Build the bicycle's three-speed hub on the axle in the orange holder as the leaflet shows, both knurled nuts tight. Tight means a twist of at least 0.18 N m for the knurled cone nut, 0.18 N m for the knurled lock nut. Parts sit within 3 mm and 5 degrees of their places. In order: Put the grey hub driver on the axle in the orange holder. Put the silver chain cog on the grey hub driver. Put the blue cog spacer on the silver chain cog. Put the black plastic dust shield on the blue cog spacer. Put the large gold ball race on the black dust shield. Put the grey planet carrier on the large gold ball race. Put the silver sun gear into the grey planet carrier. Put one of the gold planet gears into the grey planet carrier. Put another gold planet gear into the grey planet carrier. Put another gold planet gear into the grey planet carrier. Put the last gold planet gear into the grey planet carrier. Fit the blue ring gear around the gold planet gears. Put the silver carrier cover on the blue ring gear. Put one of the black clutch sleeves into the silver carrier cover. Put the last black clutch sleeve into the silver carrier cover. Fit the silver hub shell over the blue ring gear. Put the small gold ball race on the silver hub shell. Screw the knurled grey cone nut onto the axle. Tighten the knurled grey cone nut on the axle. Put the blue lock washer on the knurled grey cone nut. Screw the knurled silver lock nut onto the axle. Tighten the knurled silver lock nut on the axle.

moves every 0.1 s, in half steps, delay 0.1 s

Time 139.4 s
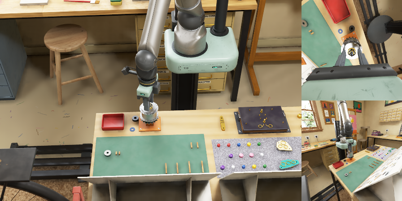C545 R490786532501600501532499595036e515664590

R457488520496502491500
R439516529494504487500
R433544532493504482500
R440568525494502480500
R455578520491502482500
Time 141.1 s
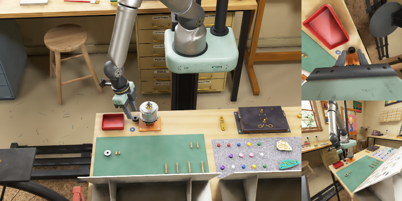C545 R472807540524597491536500593036e488676588

R507528497
R504520499
R502514498
R502508498
hold
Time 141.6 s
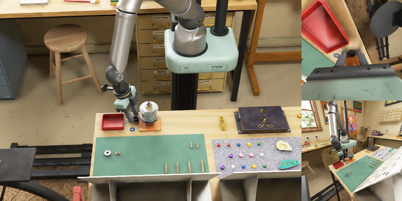C545 R474813539524597491536500593036e485680585

hold
R500500500500500500484
hold
hold
hold
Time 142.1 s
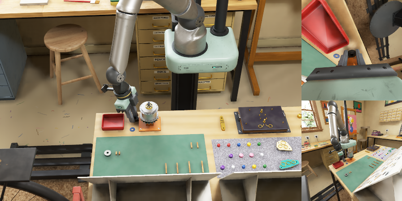C545 R474813539524597491536500593025e485680585

hold
R500500500500500500494
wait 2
R500484500
R500462500
R500432500
R500410500
R500400500
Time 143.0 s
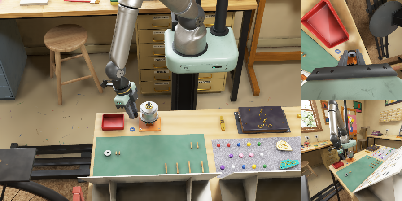C545 R474805539524597491536500593025e490675589

R502400500500502500500
R504402499500506500500
R509410496500514500500
R520438490502540500500
R533468486504564503500
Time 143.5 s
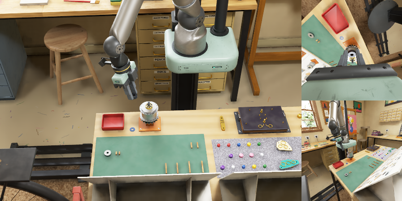C545 R474780539523597490540500592025e504663600

R538490485504574503500
R535504486504576503500
R533512486500576500500
R533514486496576499500
R529516489494566499500
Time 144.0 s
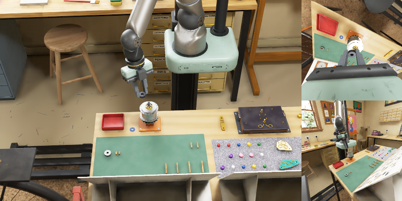C545 R484775535510597480590500544025e516658604

R522514490496552499500
R514510492498538500500
R509508496498524500500
hold
hold
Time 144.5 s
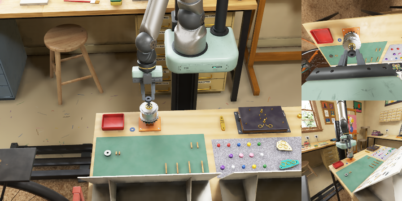C545 R490778533500597474600500502025e521657603

hold
R500500500500502500500
hold
hold
hold
R500510500
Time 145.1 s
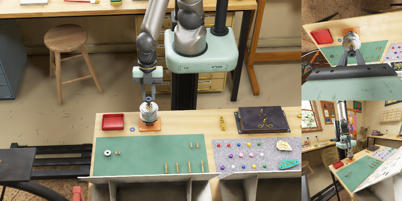C545 R490779533500596474600500499025e521657603

R502520502
R500522502
R500518500
R500512500
R500508500
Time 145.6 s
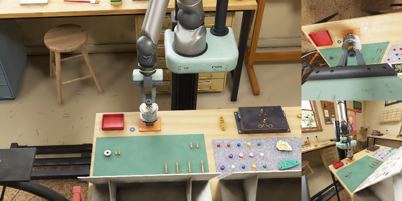C545 R490783533500596474600500499025e519659601

R500504500
hold
hold
R502502500500530500500
R502502498500562500500
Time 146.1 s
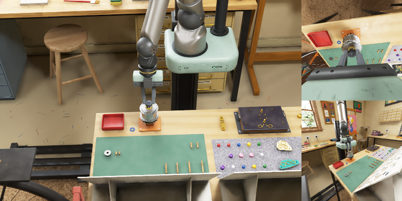C545 R490784533500596474600500499025e519659600

R502502498500572498500
R502502498500572498500
R502502498500574498500
R502502498500574498500
R502502498500574500500
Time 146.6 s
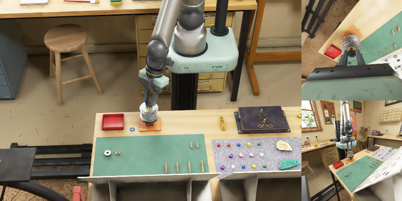C545 R491784533483597481574500433025e530659596

R502502498498574500500
R501502496498572500500
R500502498500572498500
R500502498500574500500
R500502498500574500500
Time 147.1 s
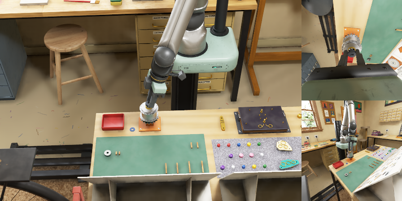C545 R491784532474597497513500401025e542662587

R498502498498572500500
R498502498498572500500
R498502498500574500500e531532457
R498502498500574500500
R498502498500572502500
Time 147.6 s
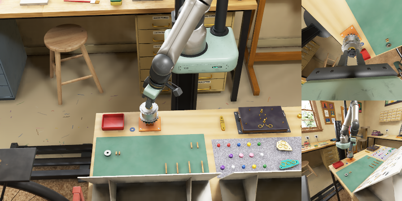C545 R491784531478597514446500416025e550669576

R498502498500572502500
R496502499500572500500
R496502499500572500500
R496502499500572502500
R498502500500566502500
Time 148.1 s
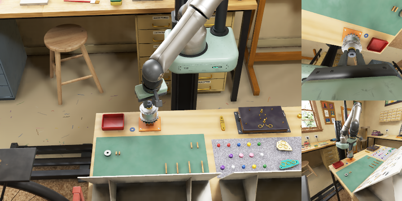C545 R490784531493597525404500471025e553678566

R498502500500542502500
hold
hold
R500502500500498500510
R500502500500500500507
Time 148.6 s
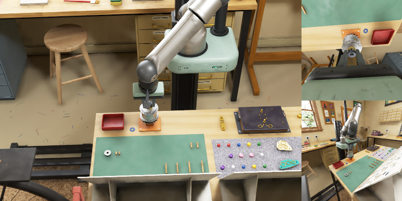C545 R490784531499597526400500496030e552681563

R500500500500492498500
R500500500498454489500
R500500500496416479500
R498500502495398475500
R500500500495394475500
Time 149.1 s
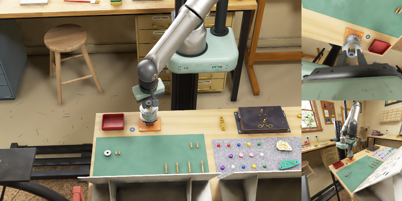C545 R490784531498597524412510454032e548678565

R500500500497394475500
R498498500496394477500
R498498500496394479500
R496498499496394479500
R498500498496394481500
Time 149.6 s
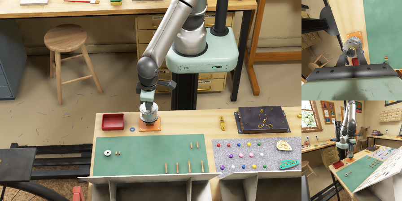C545 R490784531499598519497519402032e537670573

R498500498496394481500
R500500498495394483500
R498502498495394483500
R500500500495392485500
R500500500495392485500
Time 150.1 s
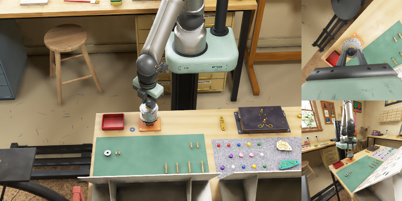C545 R490784531499599514585508447032e528667580

R500500502494394487500
R500500500496394489500
R500500500496392489500
R500500502496392489500
R500500502496392491500
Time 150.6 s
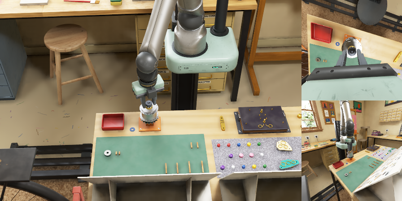C545 R490784531500600509593497537032e521665585

R502500500493392493500
R500500500495392495500
R500500500495392495500
R500500500495392495500
R500498502494392497500
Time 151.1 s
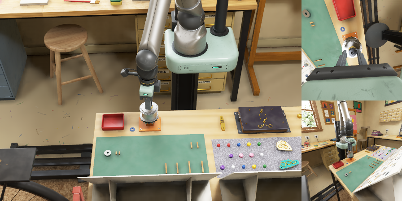C545 R490784531500600503504497600032e515664590

R500498500494392499500
R500500500496396499500
R500502502500414500500
R500500502500434500500
R500500502500452500500
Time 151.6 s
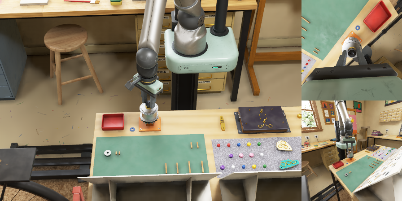C545 R490784531500600500422499563032e510663594

R500500502500470500488
R500500500500486500500
hold
hold
R500500500500508500494
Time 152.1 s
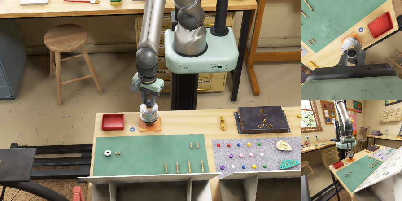C545 R490784532500600500412499547025e509663595

R500500500500548500500
R500500500500592500500
R500500500500612500500
R500500500500614500500
R500500500500614500500
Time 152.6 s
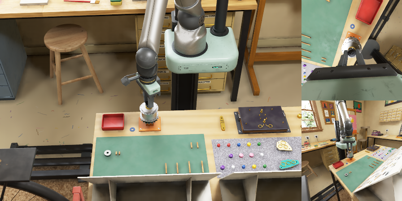C545 R490784532500600500462500593025e512663593

R500500500500616500500
R500500500500616500500
R500500500500614500500e527498487
R500500500500614500500
R500500500500614500500
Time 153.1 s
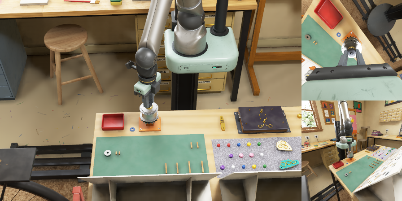C545 R490784532500600500557500582025e518663590

R500500500500616500500
R500500500500616500500
R500500500500614500500
R500500500500614500500
R500500500500614500500
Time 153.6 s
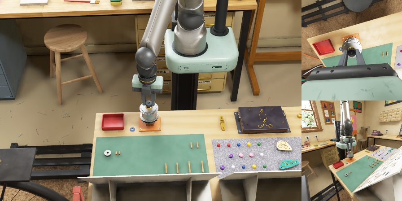C545 R490784532500600500597500475025e524663588

R500500500500614500500
R500500500500614500500
R500500500500616500500
R500500500500616500500
R500500500500614500500
